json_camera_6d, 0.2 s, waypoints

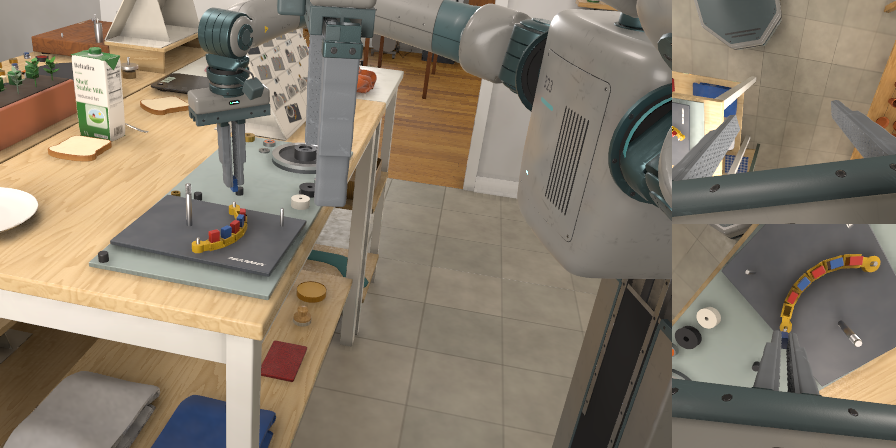R -183 -83 1180, -4 85 53, -89 22 -41, 9. L -11 -58 581, -7 89 45, 9 46 -88, 128. Base. Camera 565, 7 -89 -45
{"right": {"position": [-0.183, -0.083, 1.180], "rotation": [0.460, 0.483, -0.746, -0.887, 0.215, -0.408], "gripper": 0.009}, "left": {"position": [-0.011, -0.058, 0.581], "rotation": [0.993, 0.020, 0.116, 0.095, 0.457, -0.885], "gripper": 0.128}, "base": [0.000, 0.000, 0.000]}

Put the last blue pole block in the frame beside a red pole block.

{"right": {"position": [-0.170, -0.047, 1.170], "rotation": [0.381, 0.501, -0.777, -0.924, 0.193, -0.329], "gripper": 0.000}, "left": {"position": [-0.011, -0.058, 0.582], "rotation": [0.993, 0.021, 0.117, 0.095, 0.457, -0.884], "gripper": 0.128}, "base": [0.000, 0.000, 0.000]}
